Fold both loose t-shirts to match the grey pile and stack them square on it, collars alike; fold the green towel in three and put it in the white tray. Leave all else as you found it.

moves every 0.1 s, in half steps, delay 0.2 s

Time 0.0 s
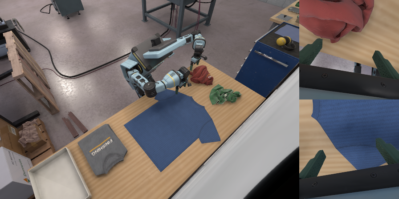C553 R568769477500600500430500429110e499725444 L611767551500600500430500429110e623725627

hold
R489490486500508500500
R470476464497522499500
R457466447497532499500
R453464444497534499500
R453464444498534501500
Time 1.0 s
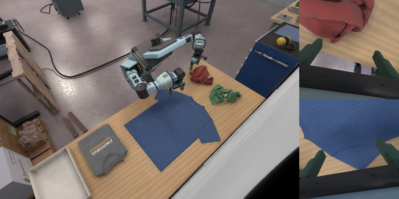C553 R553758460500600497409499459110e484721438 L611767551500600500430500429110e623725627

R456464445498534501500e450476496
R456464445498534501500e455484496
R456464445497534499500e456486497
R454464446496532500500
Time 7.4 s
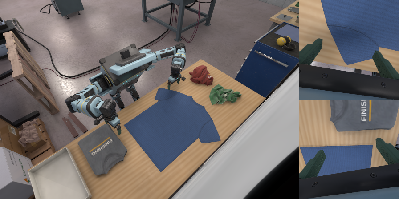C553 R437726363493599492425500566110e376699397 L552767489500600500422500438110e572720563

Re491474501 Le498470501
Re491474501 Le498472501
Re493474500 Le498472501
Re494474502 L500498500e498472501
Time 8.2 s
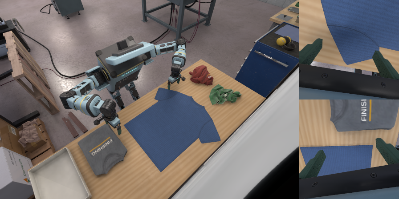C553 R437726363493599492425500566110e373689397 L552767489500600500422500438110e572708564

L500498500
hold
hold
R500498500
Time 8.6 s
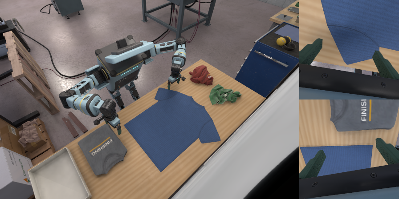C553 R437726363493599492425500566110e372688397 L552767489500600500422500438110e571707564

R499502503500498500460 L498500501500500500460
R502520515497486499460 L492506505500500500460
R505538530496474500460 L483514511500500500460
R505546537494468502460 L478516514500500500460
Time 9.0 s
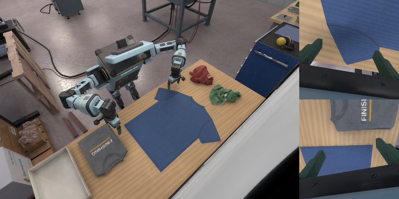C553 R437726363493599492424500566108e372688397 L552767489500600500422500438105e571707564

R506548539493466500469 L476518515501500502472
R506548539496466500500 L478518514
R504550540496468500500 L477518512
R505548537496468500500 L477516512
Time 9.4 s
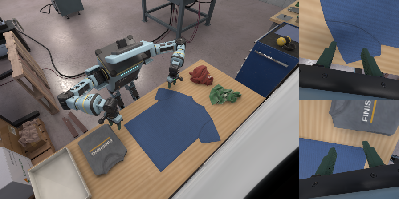C553 R439735370495599486412502547050e368692397 L548770491499600500422500438048e571709565

R506548539496466500500e484512501 L478516514
R506546539493466500500e487510501 L478516514503500501500
R506548539493468500500e490514499 L478518514
R506550539496468500500e492516498 L478518514
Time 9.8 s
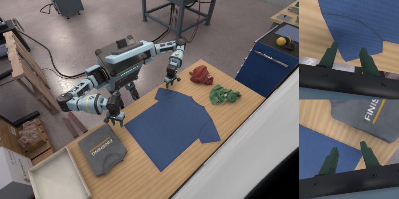C553 R440746379499598482403503524048e365696397 L543774494499600500422500438048e571710566

R507548538496468500500 L477516512
R506548539496468500500 L478518514
R506548539494466502500 L478518514
R506548539494466502500 L478516514501500502500
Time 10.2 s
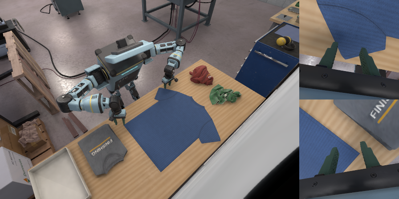C553 R441757387503597477400503500048e363699396 L538778497499600501422500438048e572712566

R507548541494466499500 L478516514
R507548541494468499500 L478518514
R506548539496468500500 L478518514
R508548540496466500500e515514493 L478516514501500502500
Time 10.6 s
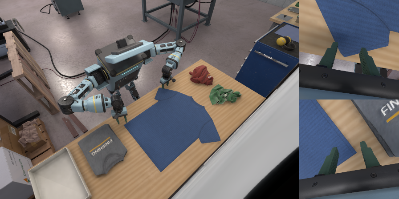C553 R443767396509596474403502474048e363703395 L534782500498600502422500438048e572713566

R507552538496468500500e519512493 L477518512
R508564531494474499500 L477532512503500501500e504508488
R507576522496478498500 L478546514e503516486
R507580519496480498500 L480550513501500502500e500520486
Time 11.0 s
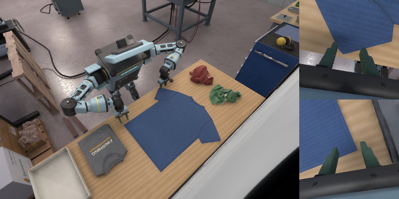C553 R445778405515595474412500452048e366706394 L529786503498600502422500438048e572715565

R508578516496484498500 L481550512
R505548511498490497500 L488530507501500502500
hold
R500500500
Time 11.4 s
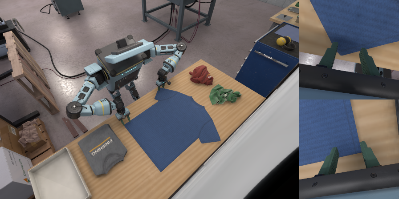C553 R446795409520594473420500439048e372714392 L524796506497600504422500438048e572719562

hold
R500500500
hold
R501504502 L500504500
R502512503 L500514500
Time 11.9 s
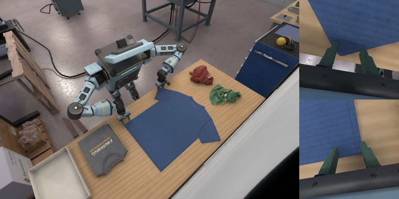C553 R446796409521594473422500438048e372715392 L524797506497600504422500438048e572720562

R502518506 L501520502
R502520506 L501520502500502500500
R502514503 L501516502
R501508502
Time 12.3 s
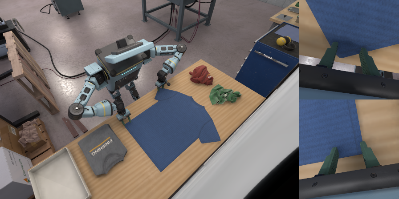C553 R447799410521594473422500438048e373716391 L524799506497600504422500438048e572721561

hold
hold
hold
L500502500
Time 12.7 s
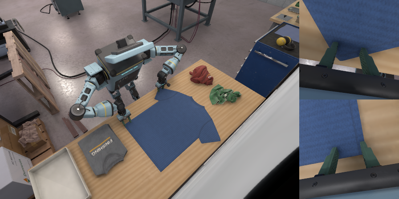C553 R447801411521594473422500438048e374718391 L524802507497600504421500438048e572722561

R499502498 L500504500
R499504498 L500504500
R502506499 L500504500
R502504499 L500506500
R502504499 L500506500
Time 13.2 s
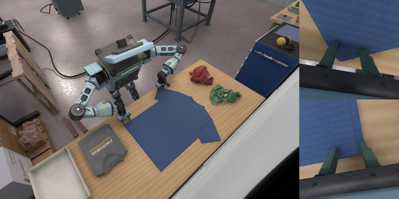C553 R447801410521594473421500438048e374718391 L524802507497600504421500438048e572722561

R502504499 L500506500
R502506499
hold
R501506497 L500504500
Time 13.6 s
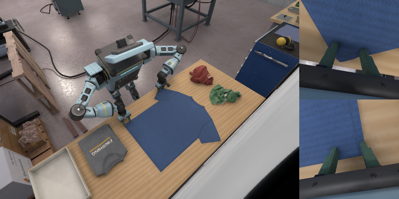C553 R447802410521594473422500438048e374718391 L524803507497600504421500438048e572723561

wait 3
R502506499500500500460 L500504500502500499460
R502506499500500500490 L500504500502500499490
R499506498501500502490 L500504500500500500490
R497504499501500502490 L500506500500500500490
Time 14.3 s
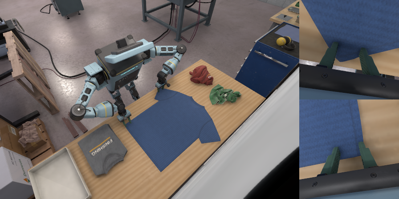C553 R447802410521594473422500438034e375719391 L524803507497600504421500438040e572723561

R500506500500500500490 L500506500500500500490
R500506500500500500490 L501504502500500500490
R500506500501500502490 L501504502502500499490
R499506498501500502491 L501504502502500499491
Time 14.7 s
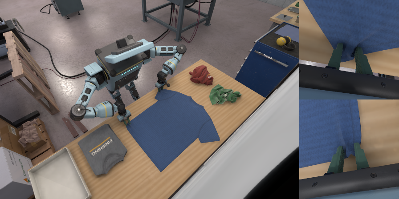C553 R448802410521594473422500438025e375719391 L524803506497600503421500439021e572723561

R499506498502500499493 L500504500501498502491
L501506502501498502495
R498504501
L501504502
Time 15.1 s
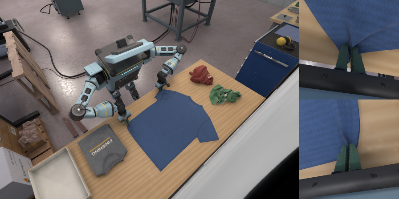C553 R447802410521594473422500438004e375718391 L524803506497600504422500438005e572723561

R500506500
hold
L501506502502500499490
hold
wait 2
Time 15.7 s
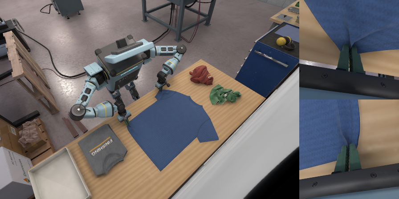C553 R447802410522594473422500438004e375719391 L524803506497600504421500438004e572723561

L501504502
hold
hold
L501506502
L501506502500500500500
hold
hold
L501504502
hold
hold
L501506502
hold
hold
hold
L501504502
hold
hold
L501506502
hold
hold
hold
L501504502
hold
hold
L501506502
hold
hold
hold
L501504502
hold
hold
L501506502
hold
hold
hold
L501504502
hold
hold
L501506502
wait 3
L501504502
hold
hold
R500496500501502502500 L503480498
R501486497502502503500 L506454494503498501500
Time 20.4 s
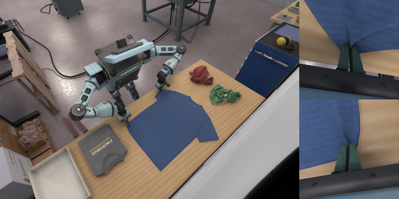C553 R447802410521594473422500438004e375719391 L524803507497600504421500438004e572723561

R504478495504500502500 L510440489
R505474492504500502495 L512438485
R506476491506500506500 L518442479
R509476487507500507500 L522444472503500501500
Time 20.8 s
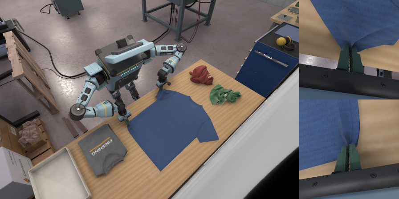C553 R448800409520595474421500438004e374717391 L525794505497600504422500438004e572719562

R511478488509500506500 L528448466e501468483
R512478485510500508500 L530450462501500502500
R511480484511500510500 L534454460501500502500
R514480481511500510500e519478500 L538456455
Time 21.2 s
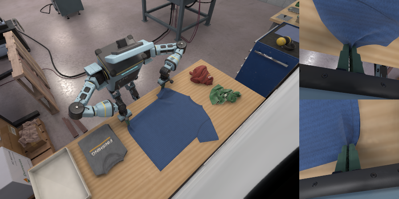C553 R450794407516596479421500438003e375713391 L530782499496600505422501438004e572713561

R516484480512500511500e525480498 L542464450503500501500
R518484479515500512500e525484498 L544468446
R516490480516500514500e527490497 L546474445
R520486476515500512500 L548474441500500500500
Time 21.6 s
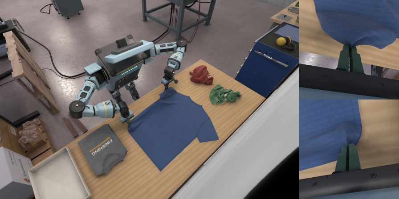C553 R453790403509599487421500438003e378709391 L537772490495600506422500438004e572708556

R518494477515500512500 L547486444
R520492476515500512500 L550488440501500502500
R518496477516500514500 L550496440
R519500478515500512500 L550502440503500501500
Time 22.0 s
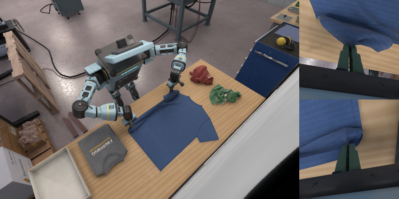C553 R456788398500600499421500438003e384707390 L547767477494600508422500438004e572706547

R519502478515500512500 L551508442e492500446
R518502477515500512500 L547512444e490502447
R518504479515500512500 L546518445500500500500e489510445
R518508479514500510500 L544524446e487514442
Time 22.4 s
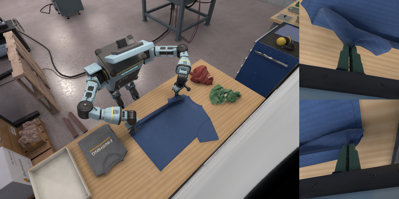C553 R461787393491599511421500438003e393709390 L558767464493599509422500438004e571707536

R516514480514500510500 L542532450503500501500
R516512480512500511500 L541534453
R513516483511500510500 L537542458
R511516484510500508500 L533544463
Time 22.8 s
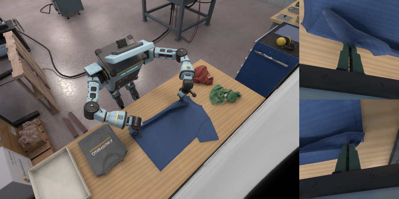C553 R464789389483596522421500438003e402712390 L567772452492599510421500438004e568710523

R510518486509500506500 L527548468500500500500
R510520489506500506500 L524550471
R506522491506500506500 L520556476
R505522492505500504500 L515556483
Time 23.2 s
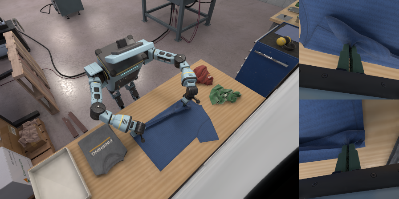C553 R467792385477593530421500438003e410717391 L574781444491599511421500438004e563716513

R504524495502500503500 L510560489
R502522496501498502500 L507556493502498499500e481526477
R501516497 L505536497
R499506498500500500500
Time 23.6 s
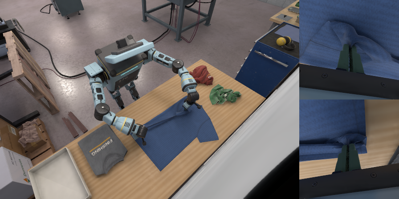C553 R468797384474591533421500439003e415721393 L577793440491599511421500438004e559724506

hold
hold
L500500500
hold
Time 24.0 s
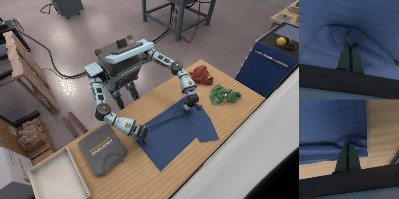C553 R468799383474591533421500438003e416722393 L578798439491599512422500438004e557726503

R497496502497500499500 L494488506499500498500
R494486506493500497500 L486466516
R492476510491500494500 L481448526496500498500
R491476513493500493500 L478444528
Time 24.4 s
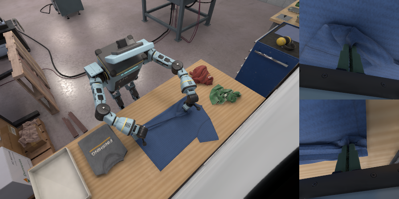C553 R468798384474591532421499438003e416722393 L577796440492599511422501438004e558725505

R492476510491500494500e470470493 L478444528497500499500
R492476510491500494500e472472494 L478444526497500499500
R492474510490498492500e468472494 L478442526496500498500
R490478511490498492500 L477444527496500498500
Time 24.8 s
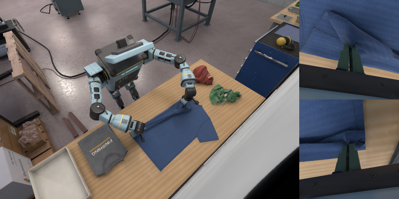C553 R466793386479594526421499438003e409717391 L572784446494599509422500438004e565718515

R489478509491500494500 L476448529
R489480512491500494500 L477454531e509472537
R489484512491500494500 L476458529499500498500e507470533
R488484515491500494500 L474458530
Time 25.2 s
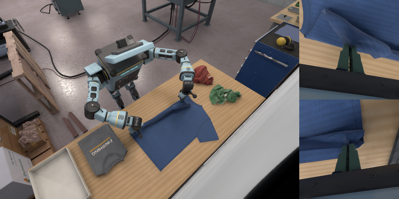C553 R464788388484597519422499438003e402711390 L567773452495600506421500438004e568711525

R488484515493500493500 L474460533499500498500
R489484512493500493500 L475460532
R489484512491500494500 L474460530497500499500
R490484514490500492500 L474460530
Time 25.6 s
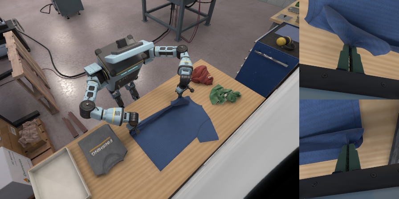C553 R462785391490599513422500438003e395708390 L562764459497600505421500438004e570706532

R488492515491500494500 L475476532
R486506516492500495500 L472508534
R488518515494500494500 L472534534e505506527
R488520515494500494500 L473542536
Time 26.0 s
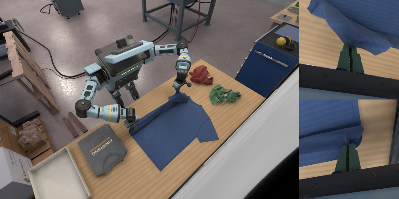C553 R460782394495600506422500438003e390705390 L557758466497600504421500438004e571703540

R486520516495500496500 L470540535
R486520516495500496500 L471540537
R495516503500500500500 L486532519
R511506484511500510500e528498499 L512514485501500502500
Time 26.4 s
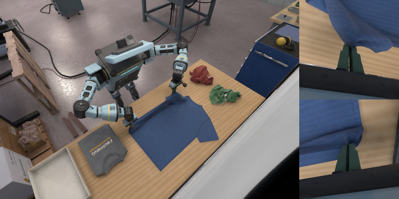C553 R457787398498600502422500438003e386707390 L550767474497600504421500438004e572705545

R526500470520500516500 L532502461504500502500
R530498465522500519500 L538498452505500504500
R525502472520500516500 L534508457504500502500
R517508482514500510500 L530524462504500502500
